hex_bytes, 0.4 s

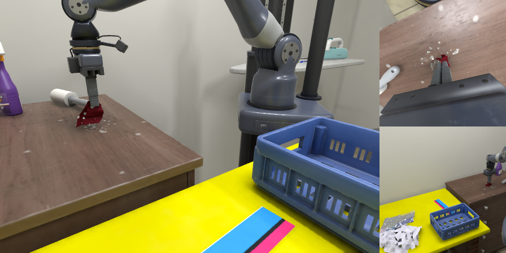R -252 156 601, 0 100 -1, 53 0 -85, 2. Camera 1027, 0 35 94, 100 0 0

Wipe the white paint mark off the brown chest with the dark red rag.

80A81A9D1800800800FF9
